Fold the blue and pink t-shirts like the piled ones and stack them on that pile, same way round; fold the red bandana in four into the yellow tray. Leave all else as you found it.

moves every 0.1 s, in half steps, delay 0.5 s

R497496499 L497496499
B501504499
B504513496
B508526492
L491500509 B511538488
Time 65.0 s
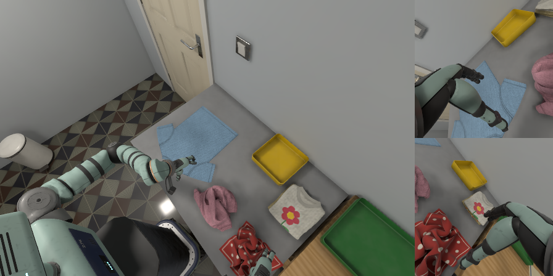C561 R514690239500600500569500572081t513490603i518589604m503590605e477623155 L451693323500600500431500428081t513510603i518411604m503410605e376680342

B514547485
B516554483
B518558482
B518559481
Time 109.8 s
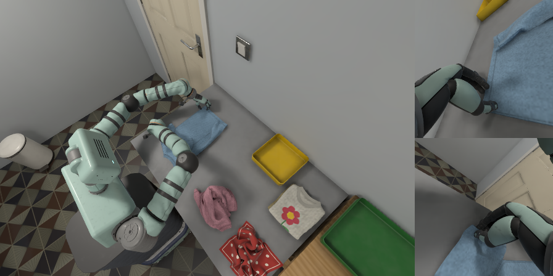C561 R402740404500600500478500598000t515536603i519548605m504543603e454678325 L465737436504600499401504515031t512482605i518439605m503439605e370694420

hold
Lt501498500i500502500m500502500
L501500497t501495499i500503499
Lt501491498i500506499m500503499
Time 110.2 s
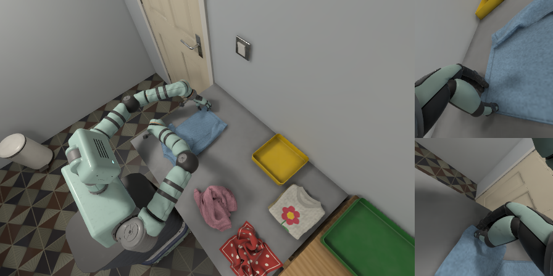C561 R402740404500600500478500598000t515536603i519548605m504543603e454678325 L465740436504600499401504515033t512483605i518438605m503438605e370695420

L501498497t501491498
Lt501492498i500504499m500502499
Lt501490498i500506499m500504500
L500496496t501490498i500507499m500504500
Lt501488497i500509498m500505499
L503496496t500492498m500505499
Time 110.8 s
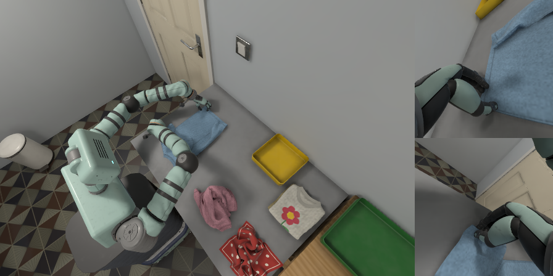C561 R402740404500600500478500598000t515536603i519548605m504543603e454678325 L465740436504600499401504515027t513480604i518441605m503440605e370695420

Lt500497499i500503499
Lt499500500i500501500m500502500
Lt499500501
L501498497
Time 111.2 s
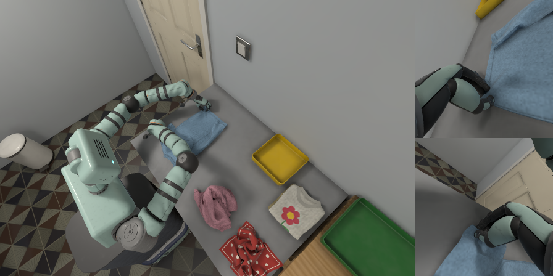C561 R402740404500600500478500598000t515536603i519548605m504543603e454678325 L465740436504600499401504515009t514467601i518449604m503444604e371695420

Lt500497500i500503500m500502500
L501496497t501493498i500506499m500504500
L501496497t501490496i499508498m500505499
Lt501487494i499509496m500505498
L503498496t501488495i499509497m500504499
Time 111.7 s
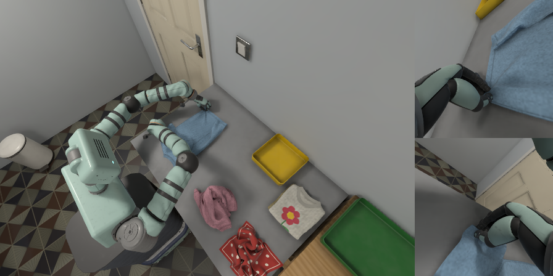C561 R402740404500600500478500598000t515536603i519548605m504543603e454678325 L465740436504600499401504515003t514465601i518452603m503448604e371695419

Lt501486494i500510496m500504499
Lt502485493i500511496
L500496496t502482491i500513494m501505498
Lt502480490i499514494m501506498
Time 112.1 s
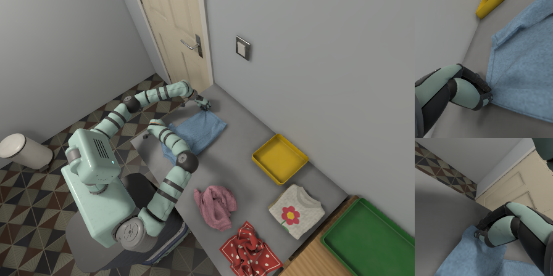C561 R402740404500600500478500598000t515536603i519548605m504543603e454678325 L466740436504600499401504515000t514465602i517453604m503451604e372695419

L501496497
Lt501479490i498515494
Li498516493m500506497
Lt501478489
Lm500507497
Li493512494
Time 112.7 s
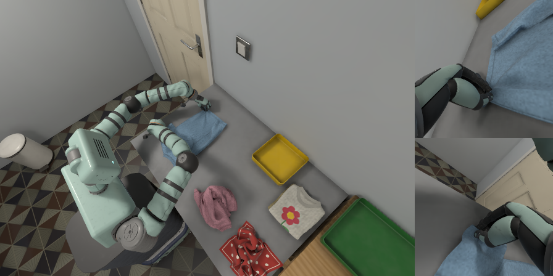C561 R402740404500600500478500598000t515536603i519548605m504543603e454678325 L466740435504600499401504515000t515464602i519453604m504453603e372695419

R501496497
R501488497501496502500 L500494496t502478489i495514494
R502476495503494501500t501522489 L500490496503502501500i500516493
R503468494503492501500 L500486496
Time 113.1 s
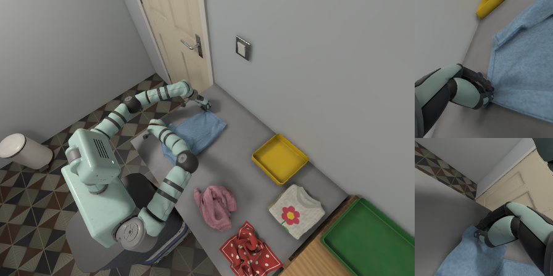C561 R402740404500600500478500598000t515536603i519548605m504543603e454678325 L466740436504600499401504515000t515464603i523456604m504453604e372695419

R504466491504492503500 L502484495504502503500
R507464487504492503500 L501486493t503478488m500508496
R510460485504490503500m500494497 L502486492502502503500
R513460482504488503500 L504484491504502503500m500508497
